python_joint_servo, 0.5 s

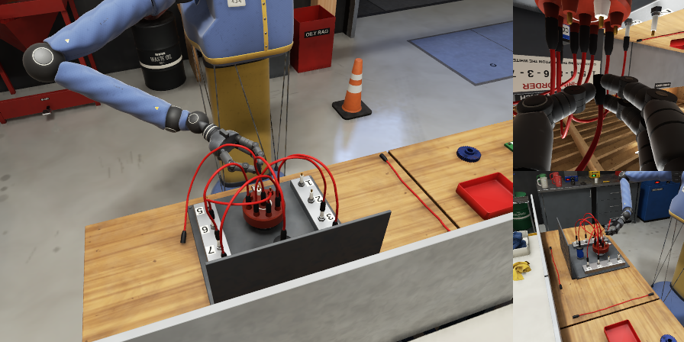R joints 69 63 -119 127 40 -27 -33, 722 -175 211, 84 50 -20, -51 86 0, 5, tips 0 -14 175, 15 12 177, -15 15 177. Torso joints 839. Base. Camera 1593 -407 1003, -72 20 -67, 30 95 -4
arm.servo_j([1.212, 1.101, -2.070, 2.213, 0.695, -0.464, -0.571])
arm.gripper.move(0.005)
arm.move_thumb(0.000, -0.014, 0.175)
arm.move_index(0.015, 0.012, 0.177)
arm.move_middle(-0.015, 0.015, 0.177)
torso.move(0.839)
base.move(0.000, 0.000, 0.000)

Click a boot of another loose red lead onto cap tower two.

arm.servo_j([1.327, 1.027, -2.088, 2.168, 0.388, -0.564, -0.351])
arm.gripper.move(0.000)
arm.move_thumb(0.000, 0.018, 0.156)
arm.move_index(0.015, -0.013, 0.164)
arm.move_middle(-0.015, -0.013, 0.164)
